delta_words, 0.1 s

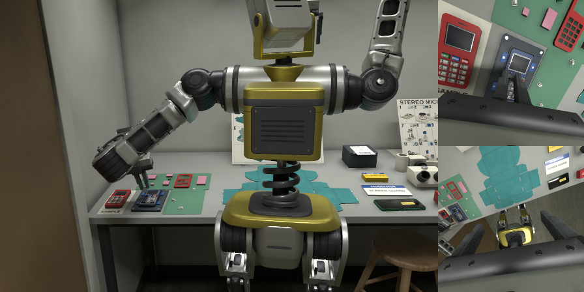R 257 34 1181, 0 100 0, 99 0 -17, 110. L -292 530 1183, 16 97 20, 98 -18 8, 12. Base. Camera 589, -1 31 95, 100 3 0

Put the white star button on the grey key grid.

R right 0 tipaway 0 L down 5 near 40 tipaway 3 cw 6 tipright 2 close 3
